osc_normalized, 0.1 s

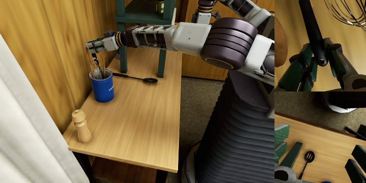R 384 -194 1144, 0 0 -100, 0 100 0, 112. L 885 -4 1151, 94 -9 -34, 9 100 1, 24. Camera 510 714 1514, 16 -75 -64, -98 -21 0

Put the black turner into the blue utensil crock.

[0.000, 0.000, 0.000, 0.000, 0.000, 0.000, -1.00, 0.016, 0.000, -0.007, -0.003, 0.010, -0.003, 1.00]
